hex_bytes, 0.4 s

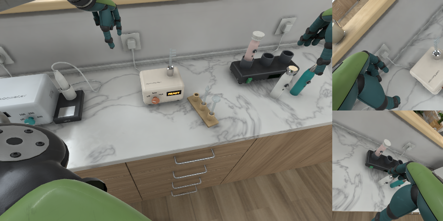R 348 250 370, 0 100 0, 18 0 98, 96, tips 15 -12 123, 21 106 124, 4 106 125, -13 107 122, -28 104 102. L -156 288 516, 9 100 -1, -15 0 -99, 38, tips 15 -9 124, 15 -81 125, 6 -44 75, -10 -40 67, -21 -39 59. Camera 1445, 0 78 62, 100 0 0

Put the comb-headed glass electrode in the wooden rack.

800800800800800800000800800800800800800800800800800800800800800800A576A18E3851A81726D4C7FE7698007FF86A800800800800800800800800800800
